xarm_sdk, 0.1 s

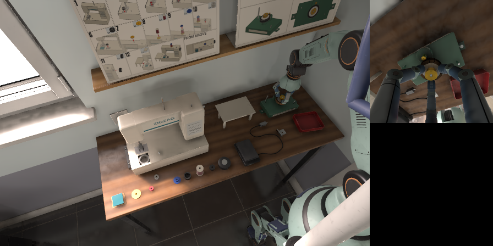R 511 -135 840, 0 0 -100, -84 -54 0, 32, tips 0 -23 146, 21 12 147, -21 12 146. Base. Camera -41 505 1740, 53 -11 -84, -30 -95 -6
arm.set_servo_cartesian([510.9, -134.9, 839.9, -179.8, 0.1, -57.3])
arm.set_gripper_position(190)
arm.move_thumb(0.0, -23.3, 146.1)
arm.move_index(20.9, 12.0, 146.8)
arm.move_middle(-20.9, 12.3, 146.2)
base.move(0.0, 0.0, 0.0)

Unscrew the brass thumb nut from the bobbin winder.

arm.set_servo_cartesian([510.7, -133.9, 839.9, -179.8, 0.1, -84.1])
arm.set_gripper_position(180)
arm.move_thumb(0.0, -21.4, 146.6)
arm.move_index(18.3, 10.5, 146.8)
arm.move_middle(-19.4, 11.4, 146.7)
base.move(0.0, 0.1, 0.0)
